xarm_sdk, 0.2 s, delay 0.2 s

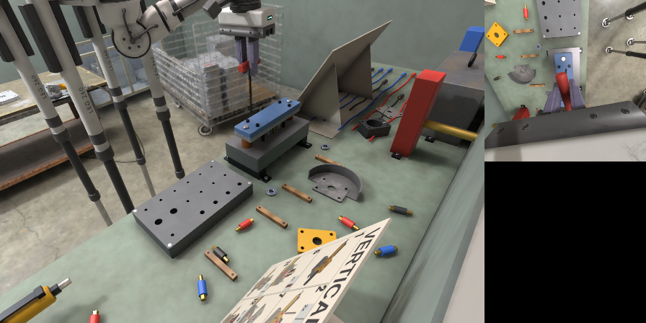R 670 -54 1124, 2 -1 -100, -99 10 -2, 16. Base. Camera 966 -596 1343, -41 67 -62, 87 48 -5
arm.set_servo_cartesian([669.6, -53.7, 1124.1, -178.7, -0.7, -95.7])
arm.set_gripper_position(127)
base.move(0.0, 0.0, 0.0)

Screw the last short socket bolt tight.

arm.set_servo_cartesian([660.3, -49.6, 1115.8, -179.1, -0.8, -88.0])
arm.set_gripper_position(2)
base.move(-0.1, 0.0, 0.0)
